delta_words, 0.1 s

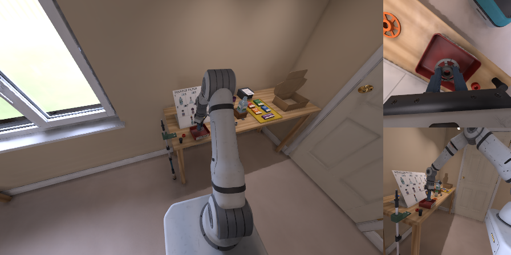R 64 676 668, 0 100 1, -50 1 -86, 24. Camera 749, 0 71 70, 100 0 0

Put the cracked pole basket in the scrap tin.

R down 27 tipaway 0 close 23
